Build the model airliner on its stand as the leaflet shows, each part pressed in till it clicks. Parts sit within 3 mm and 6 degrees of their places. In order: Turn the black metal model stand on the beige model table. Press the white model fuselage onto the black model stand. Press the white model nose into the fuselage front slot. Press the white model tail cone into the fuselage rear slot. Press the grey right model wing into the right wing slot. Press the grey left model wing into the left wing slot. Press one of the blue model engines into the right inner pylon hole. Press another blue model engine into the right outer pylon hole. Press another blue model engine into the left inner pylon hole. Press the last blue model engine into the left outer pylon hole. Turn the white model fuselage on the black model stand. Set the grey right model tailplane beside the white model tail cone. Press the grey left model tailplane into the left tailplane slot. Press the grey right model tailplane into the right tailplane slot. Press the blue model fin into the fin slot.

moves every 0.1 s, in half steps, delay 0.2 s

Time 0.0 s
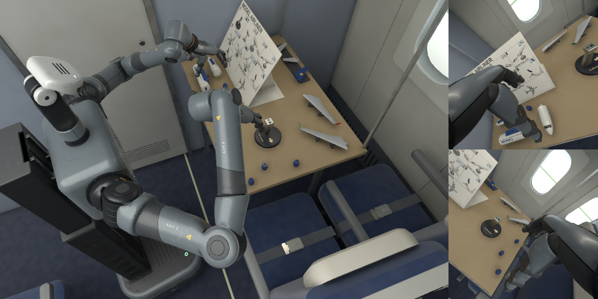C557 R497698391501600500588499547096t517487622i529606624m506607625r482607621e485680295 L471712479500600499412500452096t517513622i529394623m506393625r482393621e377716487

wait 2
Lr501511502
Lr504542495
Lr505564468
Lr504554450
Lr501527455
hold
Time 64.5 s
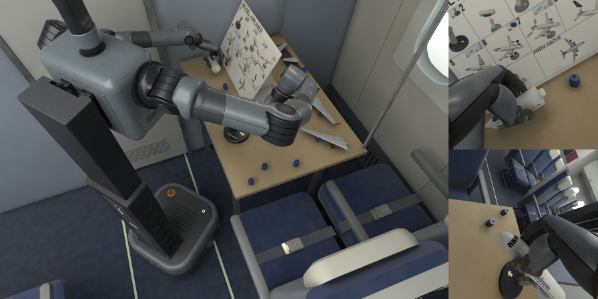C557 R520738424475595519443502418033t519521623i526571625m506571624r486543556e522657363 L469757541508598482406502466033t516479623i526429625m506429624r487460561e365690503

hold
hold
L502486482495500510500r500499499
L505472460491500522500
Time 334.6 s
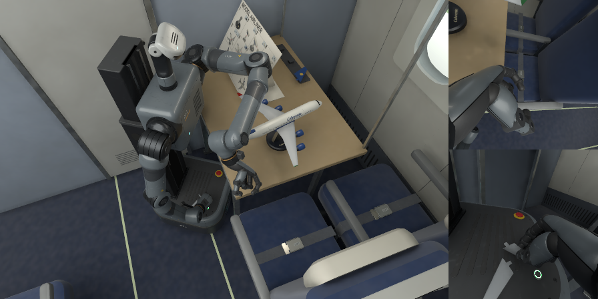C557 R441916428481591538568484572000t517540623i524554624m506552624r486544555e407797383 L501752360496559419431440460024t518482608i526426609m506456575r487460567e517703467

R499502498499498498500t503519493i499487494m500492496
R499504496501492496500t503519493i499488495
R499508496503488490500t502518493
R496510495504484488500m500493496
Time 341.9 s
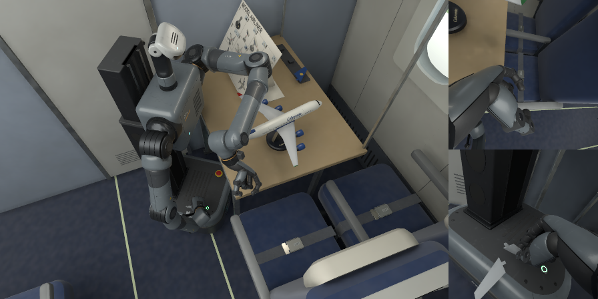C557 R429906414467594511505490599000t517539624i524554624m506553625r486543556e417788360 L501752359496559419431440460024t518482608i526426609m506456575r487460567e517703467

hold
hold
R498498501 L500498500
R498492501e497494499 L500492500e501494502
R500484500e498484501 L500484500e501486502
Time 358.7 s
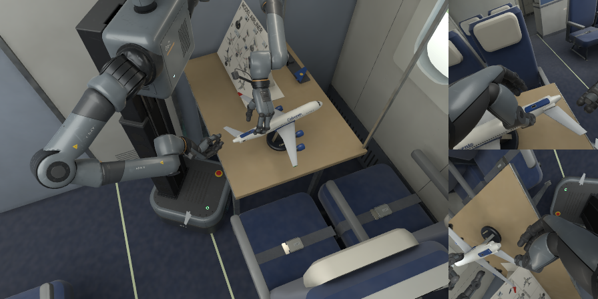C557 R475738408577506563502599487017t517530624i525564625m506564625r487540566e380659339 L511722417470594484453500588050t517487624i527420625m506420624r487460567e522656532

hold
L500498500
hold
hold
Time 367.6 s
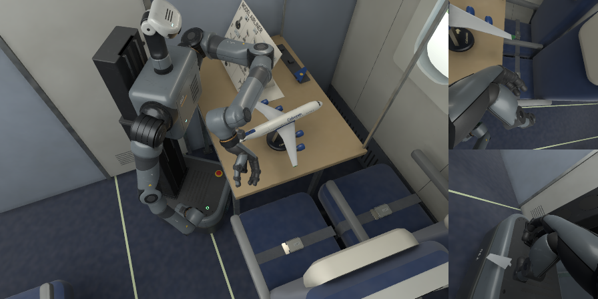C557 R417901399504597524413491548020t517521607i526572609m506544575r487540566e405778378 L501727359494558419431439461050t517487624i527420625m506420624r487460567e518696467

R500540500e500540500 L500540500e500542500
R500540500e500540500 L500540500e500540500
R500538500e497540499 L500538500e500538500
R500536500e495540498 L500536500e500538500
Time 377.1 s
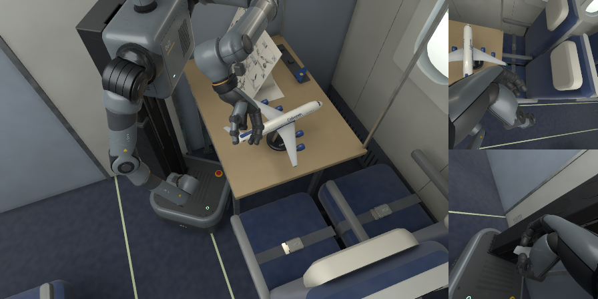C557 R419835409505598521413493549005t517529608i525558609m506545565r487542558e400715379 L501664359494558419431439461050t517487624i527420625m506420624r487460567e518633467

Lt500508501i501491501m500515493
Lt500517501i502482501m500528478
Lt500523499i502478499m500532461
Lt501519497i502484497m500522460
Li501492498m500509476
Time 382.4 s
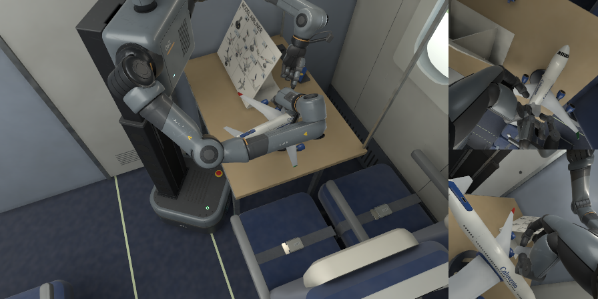C557 R539722431514592536437480575005t517529608i525558609m506545565r487542558e472691367 L548709451483553417520419445005t517469623i525438625m506456575r487460567e511666548

hold
L499498498
hold
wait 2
L496508499497494510500
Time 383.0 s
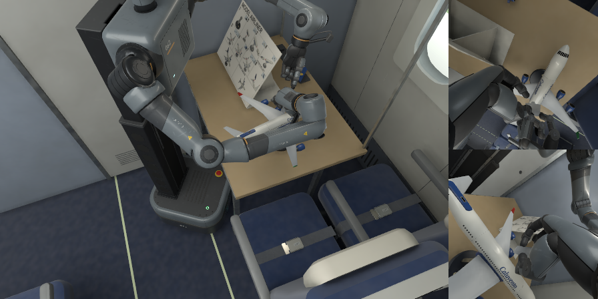C557 R539722431514592536437480575005t517529608i525558609m506545565r487542558e472691367 L548709450483553417520419445005t517469623i525438625m506456575r487460567e511666548

L493516498494490519500
L493518498493490522500
L493516498494492519500
L495512491496496512500
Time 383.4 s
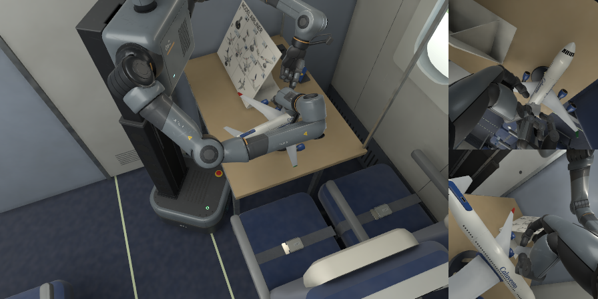C557 R539722431514592536437480575005t517529608i525558609m506545565r487542558e472691367 L547712450482547414534421450005t517469623i525438625m506456575r487460567e510668547

L494510485
L493508481
L495508481
L496508482
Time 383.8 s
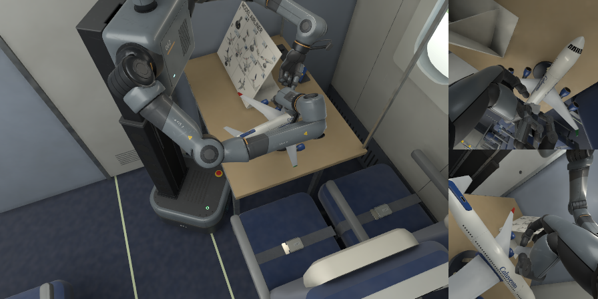C557 R539722431514592536437480575005t517529608i525558609m506545565r487542558e472691367 L546714447481545413537421451005t517469623i525438625m506456575r487460567e510671545

L496506484
L498504490
hold
hold
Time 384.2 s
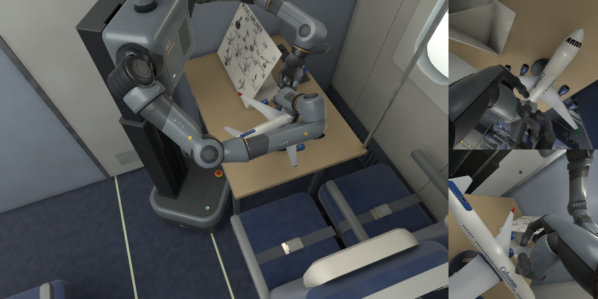C557 R539722431514592536437480575005t517529608i525558609m506545565r487542558e472691367 L545715444481545413537421451005t517469623i525438625m506456575r487460567e511672543

L498498501
Lt500498500i500504500
Lt500496500i499506500
Lt500496500
Lt500496500i499506499
Lt500496500i499506499
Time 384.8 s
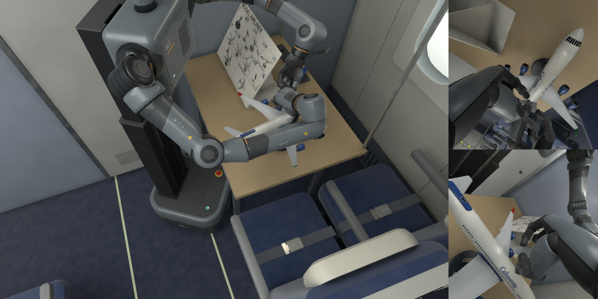C557 R539722431514592536437480575005t517529608i525558609m506545565r487542558e472691367 L545715444481545413537421451001t517467623i524442625m506456575r487460567e511672543

Lt500496500i499505500
Lt500496500
Lt501498499i500503498
Lt501493498i499508496m500500497r500500498
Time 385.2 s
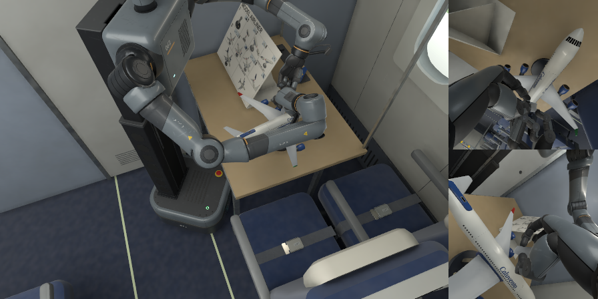C557 R539722431514592536437480575005t517529608i525558609m506545565r487542558e472691367 L545715444481545413537421451000t517463624i524447626m506456575r487460567e511672543

Lt502489496i499512494r500500497
Lt502488496m500500497
Lt502487496i499512495m500500497r500500497
Lt502488496m500500497r500500497
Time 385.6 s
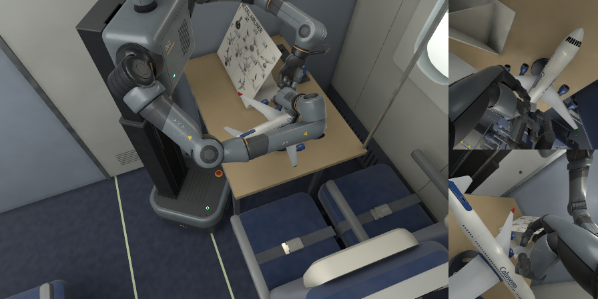C557 R539722431514592536437480575005t517529608i525558609m506545565r487542558e472691367 L545715444481545413537421451000t516462623i524449624m506456572r487460564e511672543

Lm500500497
Lm500500497r500500497
hold
Lm500500497r500500497
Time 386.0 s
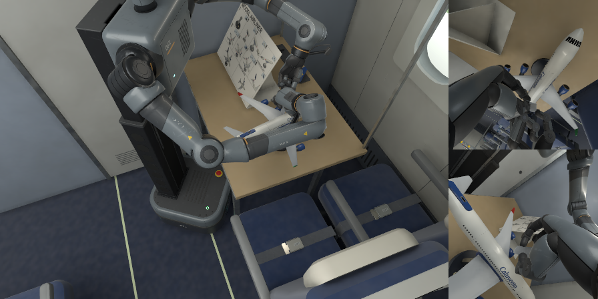C557 R539722431514592536437480575005t517529608i525558609m506545565r487542558e472691367 L545715444481545413537421451000t516462623i524449624m506456568r487460561e511672543

hold
Lm500500497r500499498
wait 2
Rt501502499i500498499 Lt503489496m500499499r500499499
Rt501500500i500499500
Rt500499500i500501500
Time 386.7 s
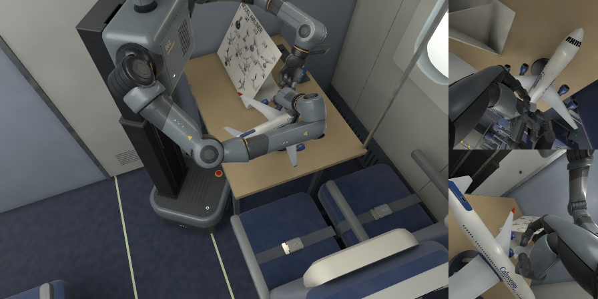C557 R539722431514592536437480575005t517529608i525558609m506545565r487542558e472691367 L545715444481545413537421451000t516462623i524449624m506456564r487459557e511672543

Rt500498500i500502500
Rt499497500i500503500
Rt500496500i500503500
Rt500492501i501510500m500499504r500499503
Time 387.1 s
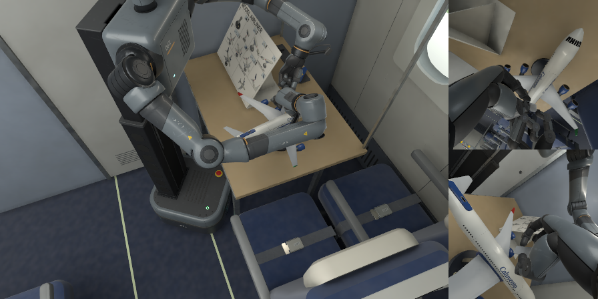C557 R539722431514592536437480575009t517527608i525560609m506545565r487542558e472691367 L545715444481545413537421451000t515461623i524449624m506455564r487458557e511672543

Rt500494500i501510500m500500506r500499505
Rt500497500m500500506r500499505
Rm500500505r500499505
Rm500499504r500499504
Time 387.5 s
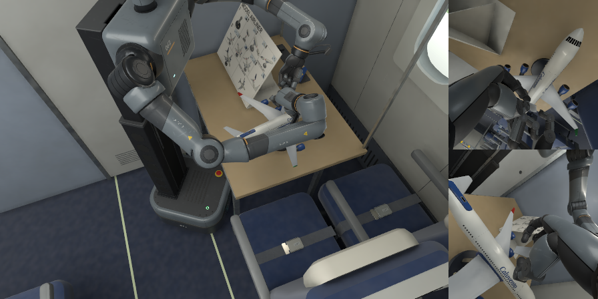C557 R539722431514592536437480575020t517521608i526570609m506544571r487541562e472691367 L545715444481545413537421451000t515461623i524449624m506455564r487458557e511672543

Rr500499503
R496498495 Lt504488496r500499499
R491496486r500500501
R487494475
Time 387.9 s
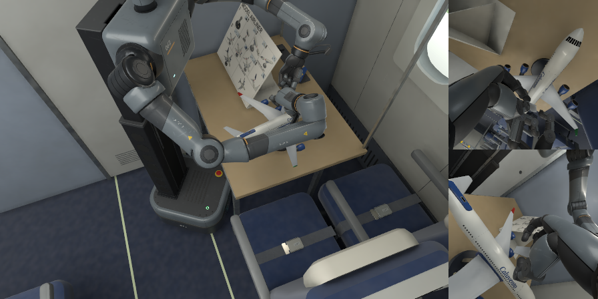C557 R539722430514592536437480575019t517521608i526571609m506543574r487540566e472691367 L545715444481545413537421451000t515461623i524449624m506455564r486457556e511672543

R484494468
R480496463
R475498456e472508476
R475498456
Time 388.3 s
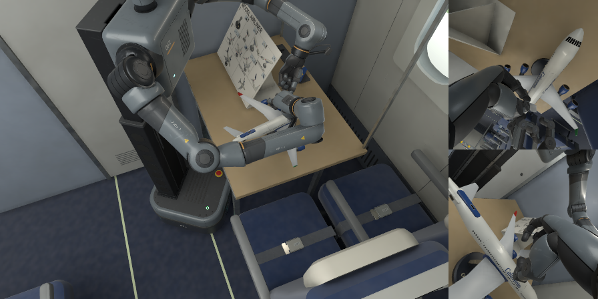C557 R536721424514592536437480575019t517521608i526571609m506543574r487540567e468692362 L545715444481545413537421451000t515461623i524449624m506455564r486457556e511672543

R479498461
R486498473
hold
hold
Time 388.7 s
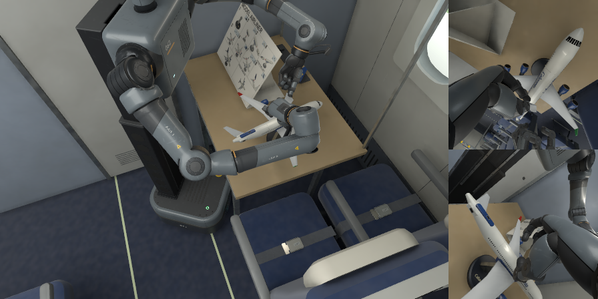C557 R531720416514592536437480575019t517521608i526571609m506543574r487540567e463693358 L545715444481545413537421451000t515461623i524449624m506455564r486457556e511672543

Lt505488496
hold
Ri500501501m500500501
Rt500495507i501508509m500501512
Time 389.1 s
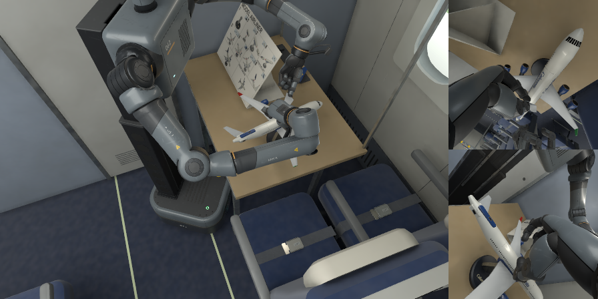C557 R531721416514592536437480575019t517521608i526571609m506543574r487540567e463693357 L545715444481545413537421451000t516461623i524449624m506455564r486457556e511672543

Rt499483514i502522515m500515534
Rt500471514i502529513m500545547
Rt500473507i502523505m500559537
Rt501482501m500543517
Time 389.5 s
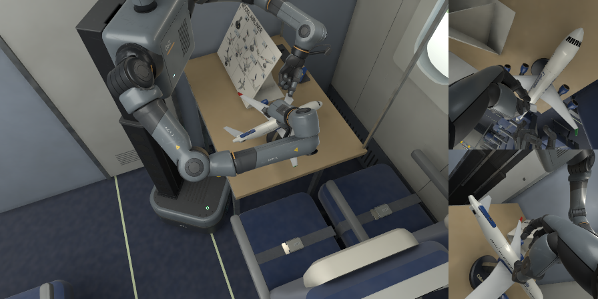C557 R531721416514592536437480575066t516500623i528598625m506567617r487540567e463693357 L545715444481545413537421451000t516461623i524449624m506455564r486457556e511672543

Rt500491499i501506499m500527502
hold
hold
Rt500505502i499490502m500492500 L501494502497508492500
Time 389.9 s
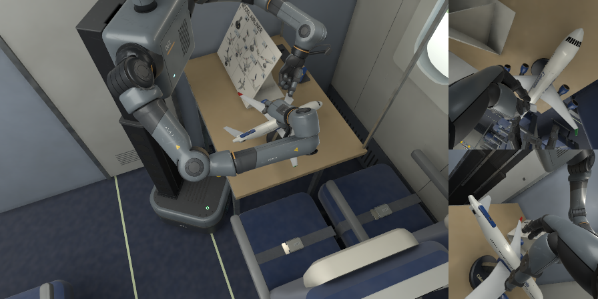C557 R531720416514592536437480575096t517487622i529606624m506606625r487540567e463693358 L545715444481545413537421451000t516461623i524449624m506455564r486457556e511672543

R497500499502500499500t500511502i499488501m500489500 L503484508494520483500
R494498496509502490500i499489501m500489500 L504474511491530476500
R486496492518504480500t500512501i499494499m500489500 L506470515489536470500
R479492489526506471500t500508500i499494499m500488500 L505468513488540468500
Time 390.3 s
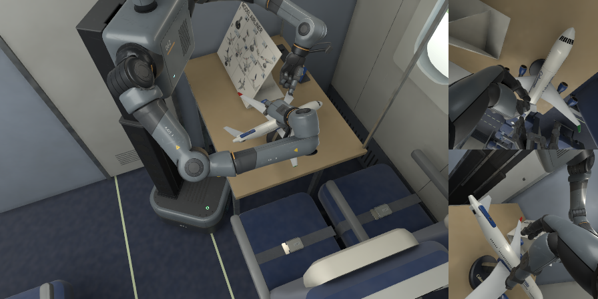C557 R531720416516591538437480575083t517495624i528593626m506596625r487540567e461694357 L545712445475544414522416450000t516461623i524449624m506455564r486457556e511670545

R474490488532508465500i499492499m500488500 L503468509488542468500
R471488491535508462500t500504498i499491499m500488499 L499474504488544468500
R469486496536506459500t500508500i499489500m500488500e409546514 L498482501491544469500
R470478511538504458500t500511500i499488500m500488500 L498484501491544469500
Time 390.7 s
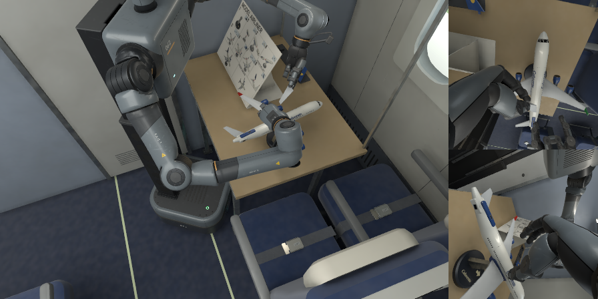C557 R526717414542570557435479573060t517505624i527583625m506580624r487540567e445701354 L545705448457546422481411458000t516461623i524449624m506455564r486457556e510667547

R472470523539500460500t500511500i499488500m500488500 L498486501489544470500
R479460531539498462500t500510500i499488500m500495500 L497482503491544469500
R490454538539498462500t500510500i500495500m500495500 L497478503492544467500
R499454545538498465500t500510500i500495500m500496500 L499472503491542465500
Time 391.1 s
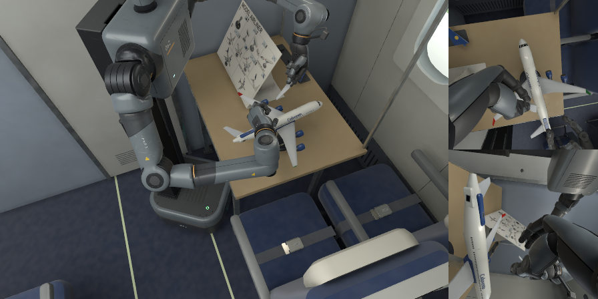C557 R521710419557541571430479568037t517516624i526570625m506568625r487540567e430710361 L544702448446551433454416473000t516461623i524449624m506455564r486457556e510665548

R506462547536498470500i500499500m500499500 L498468501491540465500
R508472540528498477500t500503499i500495499m500497499r500500499 L492468496493540464500
R507484531520498484500t500502500i500498500m500499500r500500501 L484468491495540463500
R504492516512500491500t500501500i500499500m500499500r500500501 L478474480495536463500
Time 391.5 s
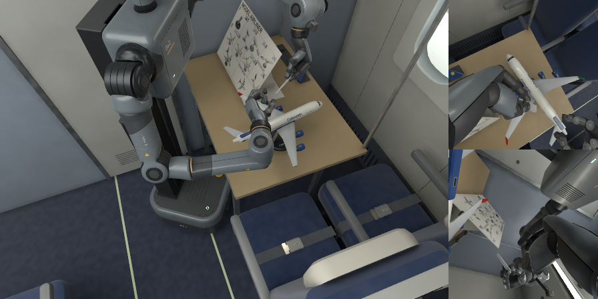C557 R523700429561505579424479561023t517525623i525565624m506565624r487540566e429715372 L543696449443565450425434499000t516461623i524449624m506455564r486457556e510662550

R499498504t500505499i500499500m500499500r500500499 L474480475496532467500
Rt500502500i500501500m500500501r500500499 L480486480497524475500t506488496
R499500498t500503500i500499500m500499500 L486490486498518484500
Rt500505499i500497499m500497499r500500498 L495494493499510492500
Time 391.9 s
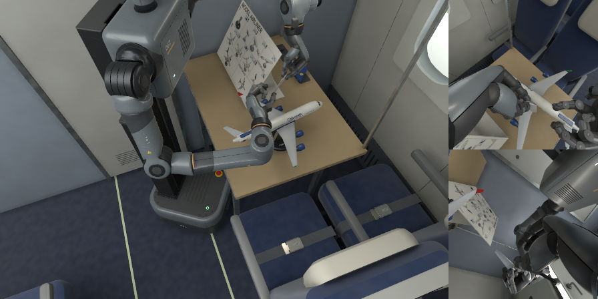C557 R523700430562501579423478560019t517528623i525564624m506564625r487540566e429716375 L539692445448575460415450516000t516461623i524449624m506455564r486457556e510660551

Rt500501500i500499500m500500499r500500501
Ri500501500m500501500 L501500502
hold
R501500502
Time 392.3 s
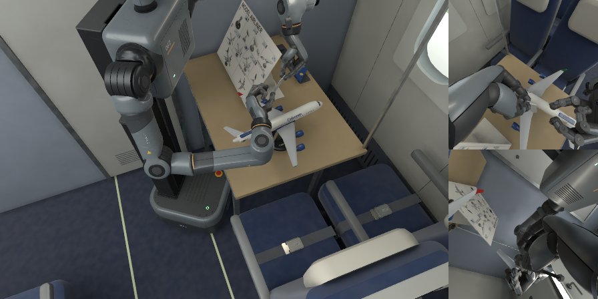C557 R523700430562501579423478561017t517530623i525564624m506564624r487540567e429716375 L538692445449577462414453520000t517462623i524449624m506455564r486457556e510660550

R510504511498498501500
R520508520e524502513
R523508523500498500500
R522506524
R518504521
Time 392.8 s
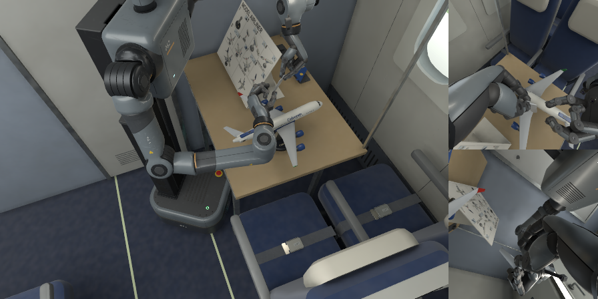C557 R526701433561502579423479560018t517529623i525565624m506564624r487540567e433716377 L538692444449577462414453520000t517462623i524449624m506455564r486457556e510660550

R517502517
R516502515
R516502515
R510502509
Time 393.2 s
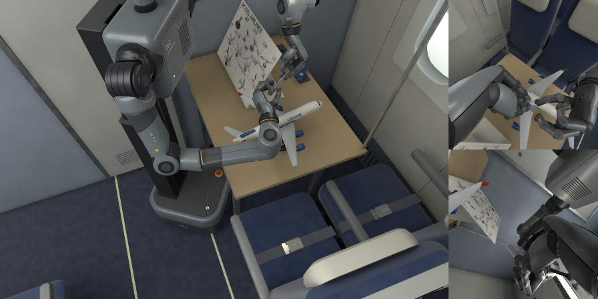C557 R530702438560502580422479559018t517529623i525565624m506564624r487540567e437716378 L538692444449577462414453520000t517462623i524449624m506455564r486457556e510660550

hold
hold
hold
hold
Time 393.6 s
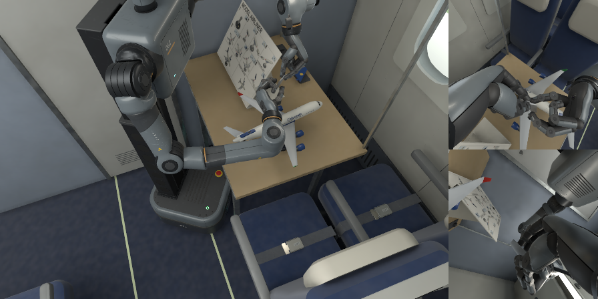C557 R532702439560502580422479559018t517529623i525565624m506564624r487540567e439716379 L538692445449577462414453520000t517462623i524449624m506455564r486457556e510660550

R500498500499500503500t500502500i500498500m500497500
Rt500504500i500496500m500495500
hold
Rt500504500i500496500m500495500
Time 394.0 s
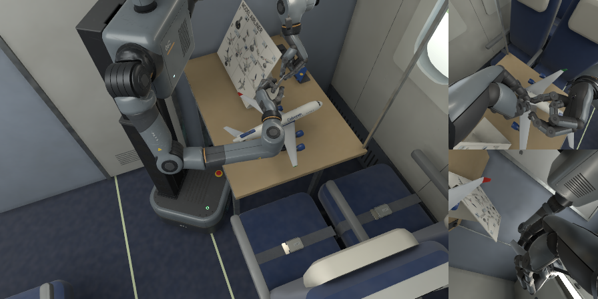C557 R531702439561503580423478560015t517531623i525563624m506562625r487540567e439716378 L538692444449577462414453520000t517462623i524449624m506455564r486457556e510660550

Rt500504500i500496500m500495500
Ri500496500m500495500
Rt500504500i500495500m500495500
Rt500504500i500495500m500495500
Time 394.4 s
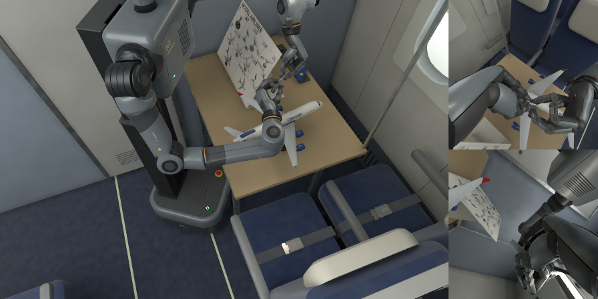C557 R531702439561503580423478560005t517536623i525558625m506556625r487540567e439716378 L538692444449577462414453520000t517462623i524449624m506455564r486457556e510660550

Ri500495500m500499500
Ri500499499m500498498
Rt501510497i500497498m500495497r500500498
Rt502516494i500494497m500492496r500500497
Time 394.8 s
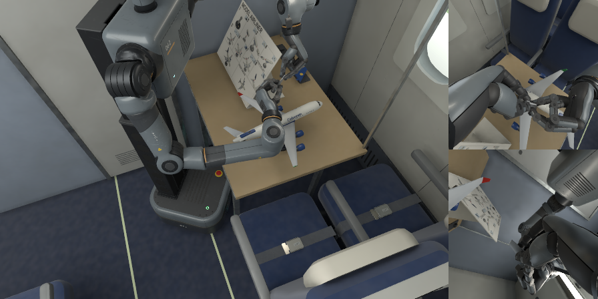C557 R531702439560503580423478560001t517537624i524555625m506554625r487540567e439716378 L538692444449577462414453520000t517462623i524449624m506455564r486457556e510660550

Rt502517493i499492497m500491496
Rt502517494i499491497m500490496r500500497
Rt502516494r500500497 Lt503491497i499509496
Lt501497499i500503499
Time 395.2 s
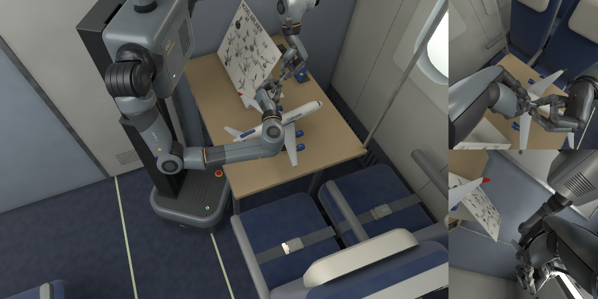C557 R531702439560503580423478560000t517539623i524555624m506553625r487540563e439716378 L538692444449577462414453520000t517462623i524449624m506455564r486457556e510660550

Rm500491495r500500497 Lt500501500i500499500
Lt500501500i500499500
Lt500502500i500498500
Rt502517493r500501497 Lt500503500i500498500
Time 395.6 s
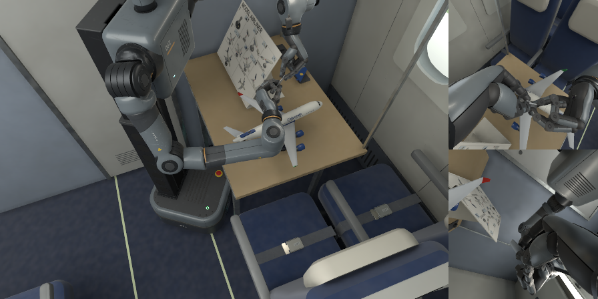C557 R531702439560503580423478560000t517539623i524554624m506553625r487540560e439716378 L538692444449577462414453520000t516463623i524447625m506455564r486457556e510660550

Lt501506500i501493500m500500502r500501502
Lt501506500i501490499m500501505r500501505
Li501491500m500500506r500501505
Rm500492496r500501499 Lt500502500i501496500m500500506r500501505
